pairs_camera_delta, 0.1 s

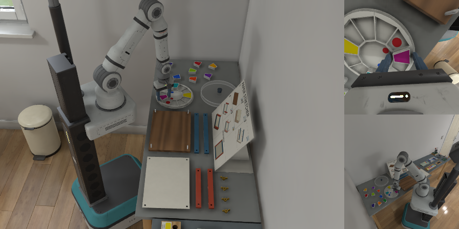R -50 -109 2110, -1 72 70, -89 31 -33, 62. Base. Camera 1414, 1 -72 -69

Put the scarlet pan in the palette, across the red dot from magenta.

position x=+0 y=-3 z=-3 rotation rx=+0.1 ry=+0.1 rz=-0.1 | base forward=+0 left=+0 turn_left=+0.0
